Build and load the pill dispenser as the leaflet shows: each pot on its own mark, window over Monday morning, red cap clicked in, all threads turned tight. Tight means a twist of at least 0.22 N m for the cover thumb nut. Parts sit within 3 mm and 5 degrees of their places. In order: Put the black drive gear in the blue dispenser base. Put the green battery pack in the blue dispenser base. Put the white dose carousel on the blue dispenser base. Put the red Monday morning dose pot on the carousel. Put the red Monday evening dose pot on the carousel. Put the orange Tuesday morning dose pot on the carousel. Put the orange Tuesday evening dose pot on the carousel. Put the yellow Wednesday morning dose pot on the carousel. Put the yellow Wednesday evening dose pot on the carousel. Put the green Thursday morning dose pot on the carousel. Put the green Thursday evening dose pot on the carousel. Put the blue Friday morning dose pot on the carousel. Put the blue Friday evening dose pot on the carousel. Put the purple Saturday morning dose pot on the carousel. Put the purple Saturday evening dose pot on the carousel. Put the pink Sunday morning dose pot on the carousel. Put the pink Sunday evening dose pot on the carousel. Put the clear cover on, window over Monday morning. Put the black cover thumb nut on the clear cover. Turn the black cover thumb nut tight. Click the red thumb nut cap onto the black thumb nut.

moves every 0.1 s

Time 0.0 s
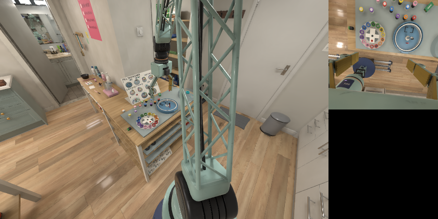C540 R500614427500600500572500569176e518457335

hold
B500498500
B500491500
B500482500
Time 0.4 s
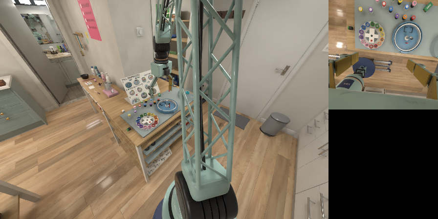C540 R500613427500600500572500569176e518457334

B500472500
B500464500
B501456500
B501449499
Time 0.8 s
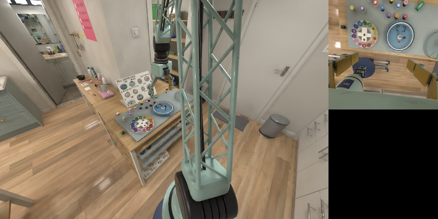C540 R500613427500600500572500569176e516457333

B500444499
B500440500
B501436500
B501433500
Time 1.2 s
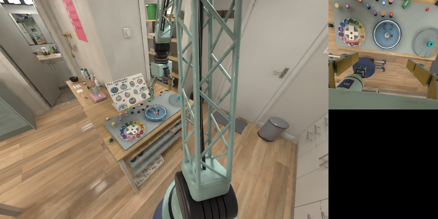C540 R500614427500600500572500569176e516457332

B500433500
B501434500
B501436499
B500438499
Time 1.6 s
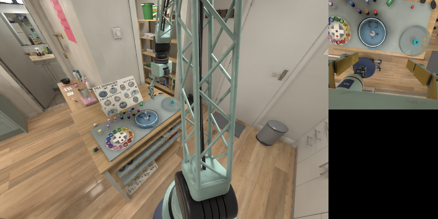C540 R500614427500600500572500569176e516457332

B501442500
B501448500
B500454500
B500461500
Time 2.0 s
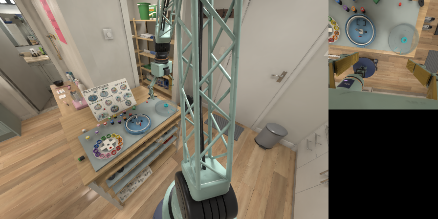C540 R500613427500600500572500569176e516457334

B501470500
B501479500
B500488500
hold
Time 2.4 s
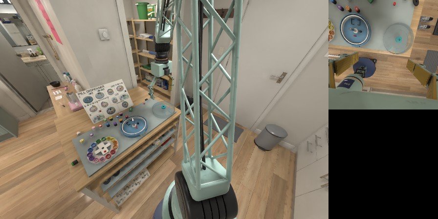C540 R500614427500600500572501569176e518457335

hold
hold
hold
hold
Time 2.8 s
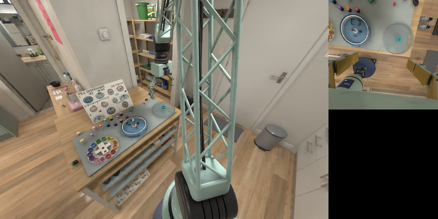C540 R500614427500600500572500569176e518457335

R498503506500500500460
R495506515500501500460
R491513529500503500460
R488517539500506500500
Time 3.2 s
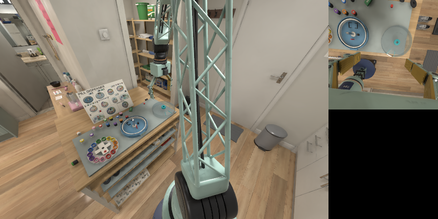C540 R497617435500600499574500567159e517460342

R485520547501510500460
R484521549501513500460
R484521549502514500460
R485522550502514501460
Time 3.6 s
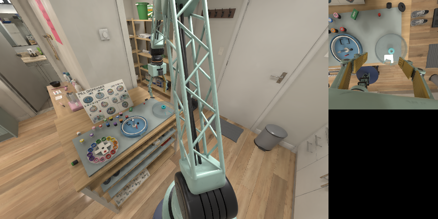C540 R491626456501600498586500552116e511472360

R485521550503514501460
R485521551503515501460
R484522550503515500472
R484523550503515500500
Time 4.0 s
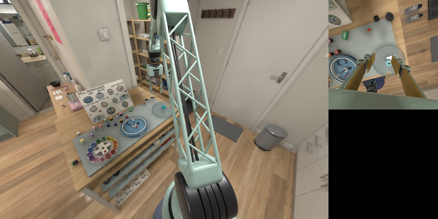C540 R485635477501600498595500532066e507487378

R484523550503514501500
R484523550503514501500
R484523550503515501500
R484525549503515501500
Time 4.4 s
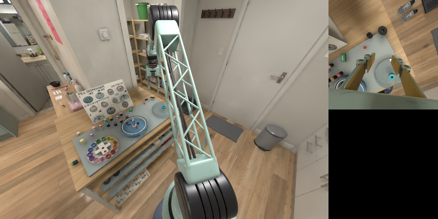C540 R478644498500600497599500511066e502506394

R485526549503515500500
R485527548503514500500
R484529546503513501500
R486531543503511501500
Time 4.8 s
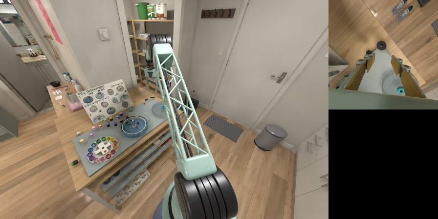C540 R472656517501600497600499491066e498530409

R490531533503507501500
R493530522503503501500
R497521511
R499514505
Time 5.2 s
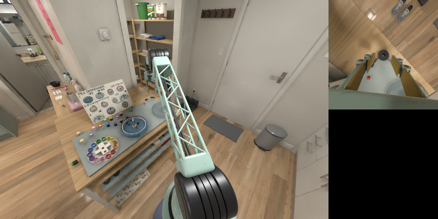C540 R469667525500600498599499486066e496548417

R501506501
hold
hold
hold
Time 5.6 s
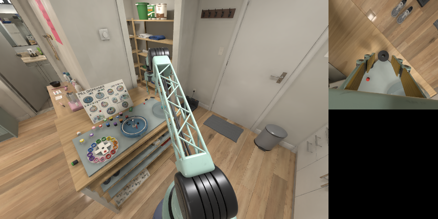C540 R470668525500600500599500486066e496547417

hold
hold
R500507498500499500500
R501514497500497500500
R501518497
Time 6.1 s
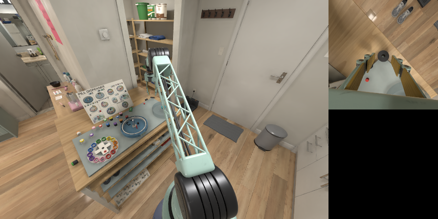C540 R470671525500600500599500488066e496547417

R501516499
R500515500
R500514500
R500509500
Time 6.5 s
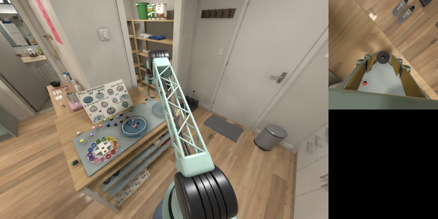C540 R470677524500600499599500489066e496550418

R500503501
R500501500
R500501500501500500484
hold
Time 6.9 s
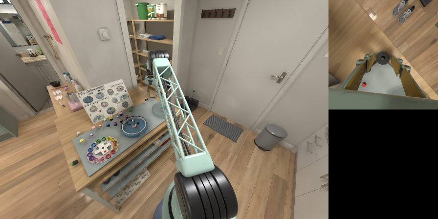C540 R470679524500600500599500489066e496550418

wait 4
R500500500500500500495
hold
hold
R500492500
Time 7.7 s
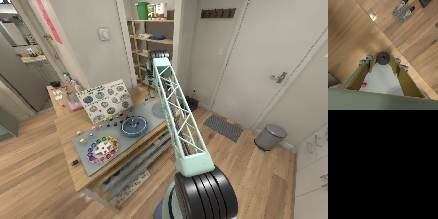C540 R470678524500600500599500489054e496550418

R499483499500499500500
R498472492500497500500
R496468483499494499500
R492470467499488499500
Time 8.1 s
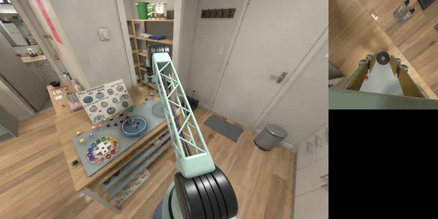C540 R469669521500600501600500494054e496541414

R488479453499482499500
R486489445499481500500
R486494443498482500500
R486499443497483499500
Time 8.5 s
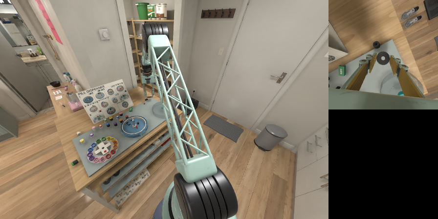C540 R464663500500600503598500520054e493518400

R486502444497484499500
R487506448497487499500
R489510454497490500500
R491518468
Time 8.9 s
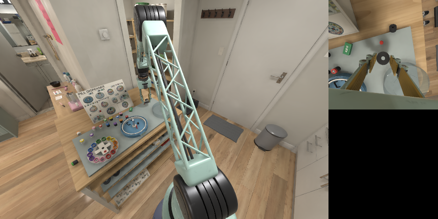C540 R458665478500600502592499539054e488505390

R495523483497498500500
R498522494
R500516499
R500510500
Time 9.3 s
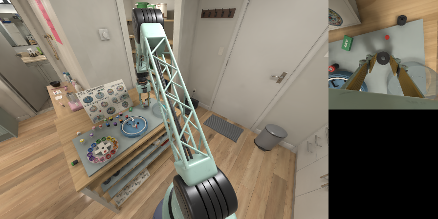C540 R457673473500600499591500541054e486509392

R500508501
R500506500
R500505500501500500500
R500507500
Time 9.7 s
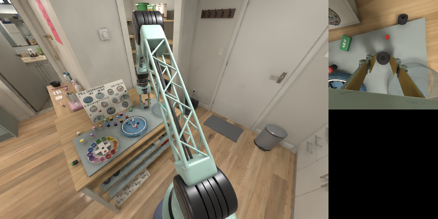C540 R457676473500600500591500541054e486510393

R500507501
R500505501
R499503501500500500516
hold
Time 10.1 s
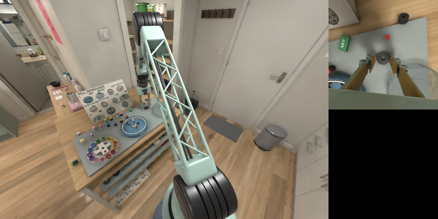C540 R457677473500600500591500541054e486511393

hold
R500501500
hold
hold
R500499500
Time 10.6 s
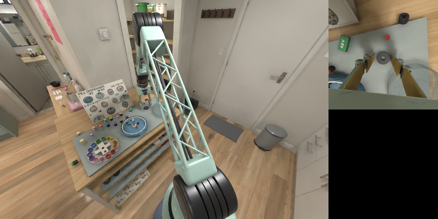C540 R456678473500600500591500541071e486511393

R500495500
R500490500
R500488500
R500490500
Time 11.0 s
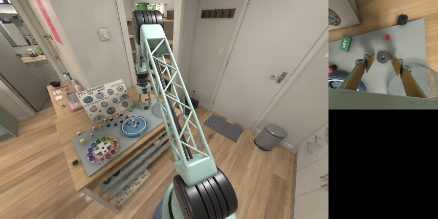C540 R456674473500600500591500541071e486509392

R500495500
hold
hold
hold
hold
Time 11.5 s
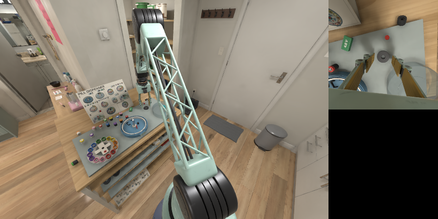C540 R456673473500600500591500541071e486508392

R500505500
R500509500
R500511500
R500509500
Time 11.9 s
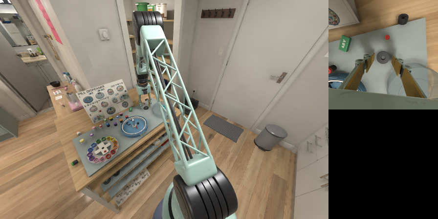C540 R456677473500600500591500541071e486510393

R500506500
R500504500
hold
R500500500500500500479
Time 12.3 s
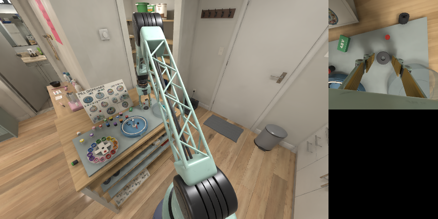C540 R457678473500600500591500541071e486511394

hold
R500501500
hold
hold
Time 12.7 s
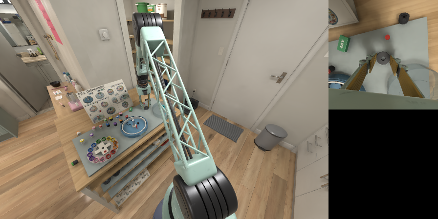C540 R457678473500600500591500541054e486511394

hold
R500500500
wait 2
R500493499
R499485497500499500500
R497473488500493500500
R494467477500487500500
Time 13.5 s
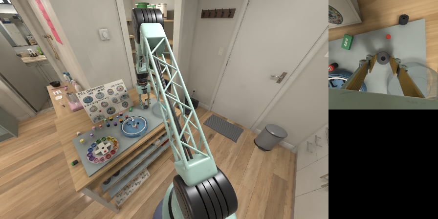C540 R456672471500600500590500544054e486507390

R492466465499479500500
R490470457499474499500
R488476453498471499500
R487480450498471499500
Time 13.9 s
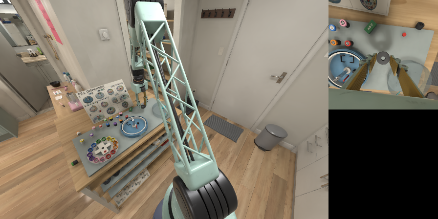C540 R452659454500600502568499573054e485492376

R488483450498471499500
R488484449497471499500
R487485449497470499500
R487486449497471499500
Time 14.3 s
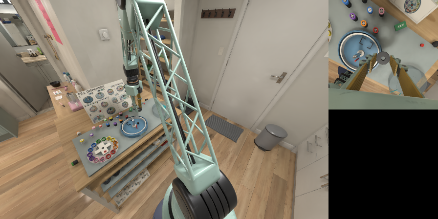C540 R446653433500600502531498595054e483480361

R488488449497472500500
R488489451498474500500
R489494458498481500500
R491498466497489500500
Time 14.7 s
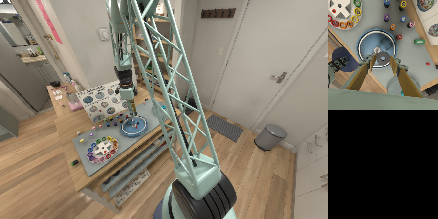C540 R441648413500600502496498600054e481472348

R495504480497495500500
R498507490
hold
R500502500
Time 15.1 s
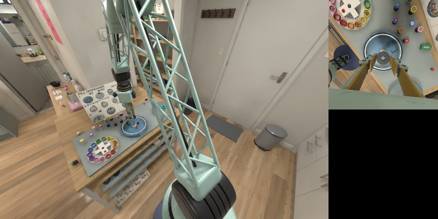C540 R439650407500600500491500600054e479472346

hold
hold
hold
hold
R499506499
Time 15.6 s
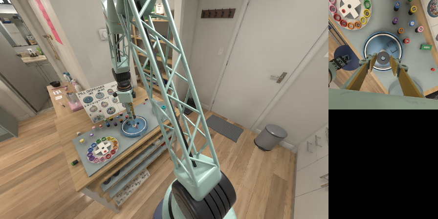C540 R439650407500600500491500600054e479472347

R499512498500499500500
R499516499
R500516500
R500515500
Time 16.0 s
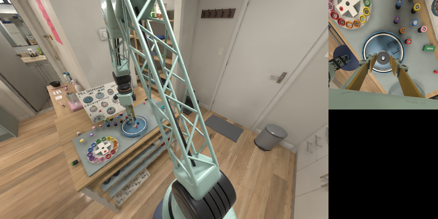C540 R439656407500600500490500600054e477475350

R500515500
R500516500
R500519500
R500521500
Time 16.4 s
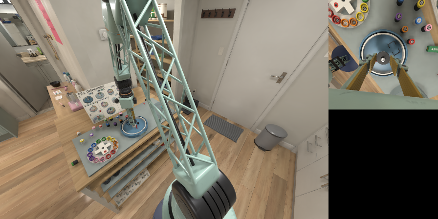C540 R439663407500600500490500600054e474479354

R500521500
R500517500
R500513500
R500509500
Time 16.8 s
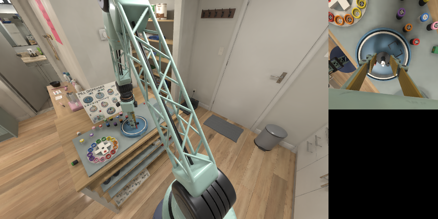C540 R439671407500600500490500600054e471483358

R500506500501500500512
hold
hold
hold
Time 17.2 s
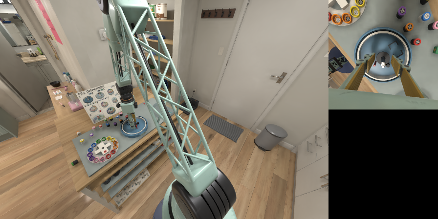C540 R439672407500600500490500600066e471484359

R500499500
R500492500
R500483500
R500468500
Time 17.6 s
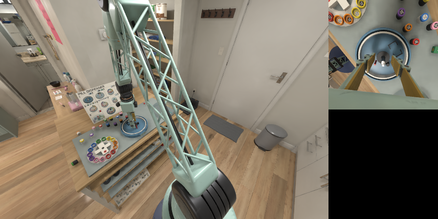C540 R439669407500600501490499600066e472482357

R500458501499500500510
R499457503
R497465509
R491479524
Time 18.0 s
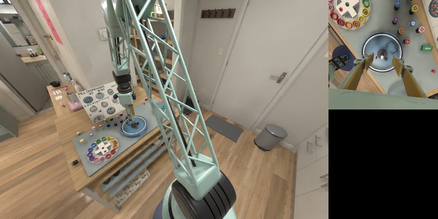C540 R438652408500600500490500600076e478473348

R485489540
R481500551500499500500
R480505553500498500500
R480509554
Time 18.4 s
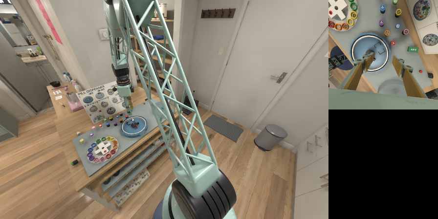C540 R432649427500600499489501599076e475481358

R480512554501499500500
R480515553502499501500
R480517553503499501500
R481523551503499501500
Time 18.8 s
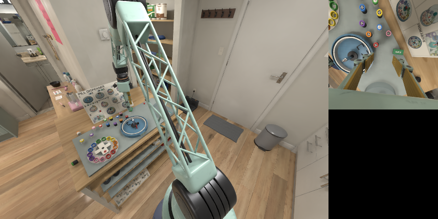C540 R424655449501600498487502599076e470496372

R483527546502498501500
R487530535
R491531523
R496525511
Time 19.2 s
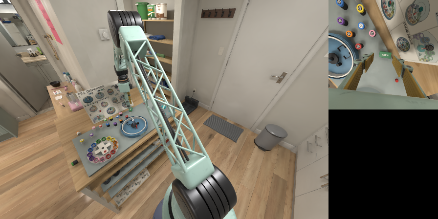C540 R418666464501600497485503599076e465512384

R499516504
R500508501
R500503500502500501500
hold
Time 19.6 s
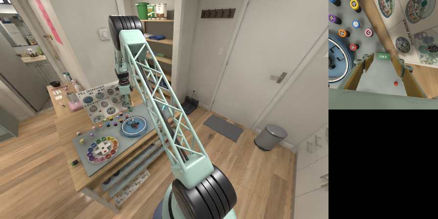C540 R418671466500600499486501599076e464514385

hold
hold
hold
R500506500500499500500
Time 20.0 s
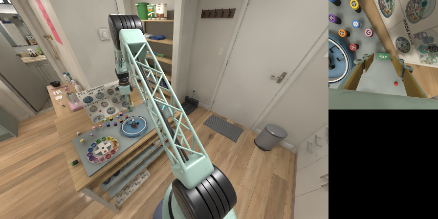C540 R418671466500600500485500599076e464513385

R500511500500498500500
R500514500
R500510500
R500507500
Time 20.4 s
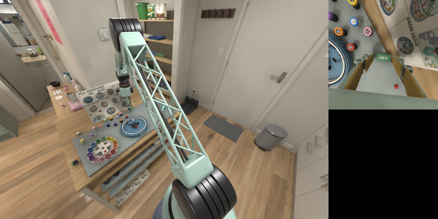C540 R418675465500600500484500599076e463516386

R500505500
hold
hold
R500500500500500500477
hold
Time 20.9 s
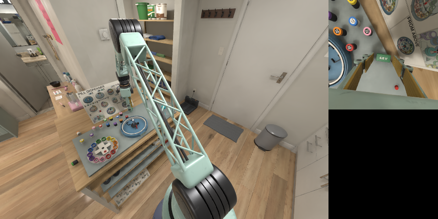C540 R418676466500600500484500599076e463516387

hold
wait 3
R500500500500500500495
hold
hold
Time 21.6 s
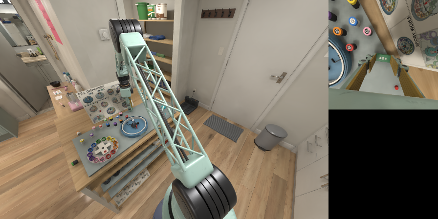C540 R418676465500600500484500599057e463516387

R500493500
R501485497500502500500
R503477485500509500500
R506474472500518500500
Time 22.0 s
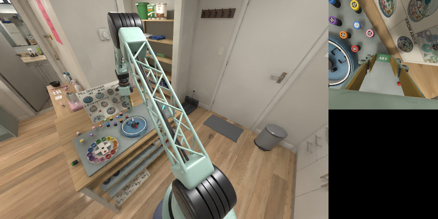C540 R419670461500600501493499600057e465512384

R509478459500525500500
R510485452499529500500
R511493449498530499500
R512496447497531499500
